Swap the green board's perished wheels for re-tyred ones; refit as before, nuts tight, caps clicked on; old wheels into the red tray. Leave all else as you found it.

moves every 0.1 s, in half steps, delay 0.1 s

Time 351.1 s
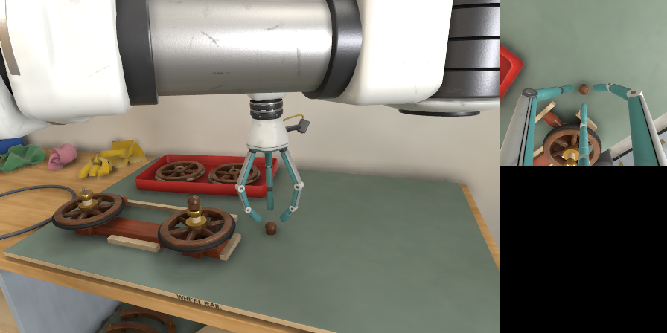C522 R506589399500600500495500400044t500471700i525514699m476514699e536505316

R495544496
R498538496
R497524498
hold
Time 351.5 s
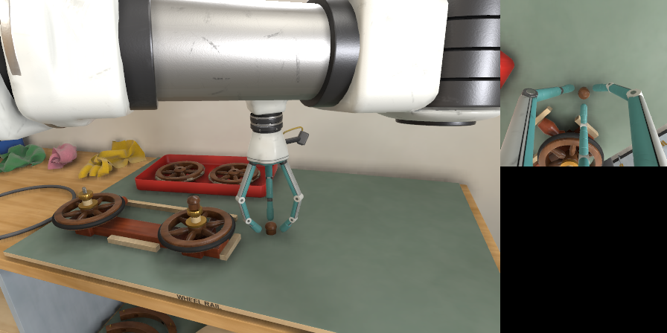C522 R506596399500600500495500400044t500471700i525514699m476514699e536507317

hold
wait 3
Rt500506500i495498500m504497500
Rt500512500i490495500m509494500
Rt500513500i490494500m510494500
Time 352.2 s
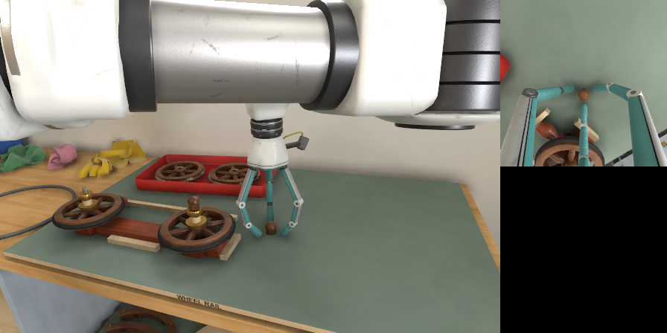C522 R506597399500600500495500400041t500473700i524513699m477514699e536508317

Rt500503499i498499499m502499499
Rt500507498i492495498m508496498
Rt500502500i497498500m503498500
Rt500505499i495497499m506497499
